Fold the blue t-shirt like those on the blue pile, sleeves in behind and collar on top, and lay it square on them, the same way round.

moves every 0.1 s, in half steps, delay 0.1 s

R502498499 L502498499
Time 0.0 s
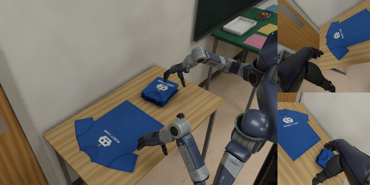C540 R546726540500600500411500545096t515488623i521606624m504606625r487607622l472604602e627715564 L511735430500600500589500455096t515512623i521394624m504394625r487393622l472396602e557732362

B502499495
B508498482
B515496464
B521494450
B526492441
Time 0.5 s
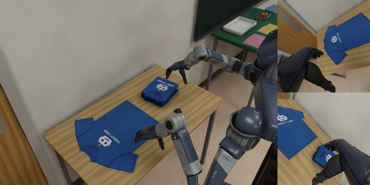C540 R551726549500600500414500552096t515488623i521606624m504606625r487607622l472604602e631715567 L507734443500600500586500448096t515512623i521394624m504394625r487393622l472396602e550732369

B528491437
B526492438
B522493446
B517495459
B510497476
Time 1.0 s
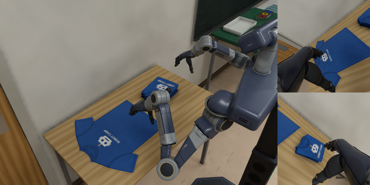C540 R567726578500600500428500569096t515488623i521606624m504606625r487607622l472604602e650715576 L501735484500600500572500431096t515512623i521394624m504394625r487393622l472396602e526732402

hold
R500498494
hold
hold
hold
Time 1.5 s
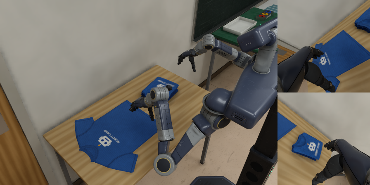C540 R570726580500600500430500571096t515488623i521606624m504606625r487607622l472604602e654715577 L501734487500600500570500429096t515512623i521394624m504394625r487393622l472396602e523732408

hold
hold
hold
hold
hold
